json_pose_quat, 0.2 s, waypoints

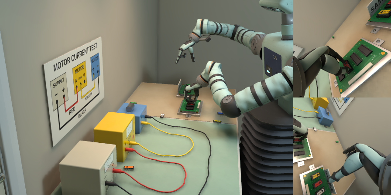R 441 -341 204, 0 0 -100, 97 26 0, 60, tips 13 -10 103, 13 88 104, 5 37 63. L 434 -151 44, 0 0 -100, -96 29 0, 6, tips 13 -26 104, 13 -52 105, 5 -36 63. Base. Camera 704 1331 638, -3 -93 -36, -100 3 0
{"right": {"position": [0.441, -0.341, 0.204], "rotation": [0.001, 0.607, 0.794, -0.002], "gripper": 0.060, "thumb": [0.013, -0.010, 0.103], "index": [0.013, 0.088, 0.104], "middle": [0.005, 0.037, 0.063]}, "left": {"position": [0.434, -0.151, 0.044], "rotation": [0.002, -0.594, 0.805, -0.001], "gripper": 0.006, "thumb": [0.013, -0.026, 0.104], "index": [0.013, -0.052, 0.105], "middle": [0.005, -0.036, 0.063]}, "base": [0.000, 0.000, 0.000]}

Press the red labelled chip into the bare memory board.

{"right": {"position": [0.443, -0.341, 0.203], "rotation": [-0.001, 0.610, 0.792, -0.001], "index": [0.013, 0.089, 0.104], "middle": [0.006, 0.037, 0.063]}, "left": {"position": [0.434, -0.151, 0.035], "rotation": [0.002, -0.594, 0.804, 0.001], "gripper": 0.008, "thumb": [0.013, -0.025, 0.104], "index": [0.012, -0.056, 0.106]}, "base": [0.000, 0.000, 0.001]}
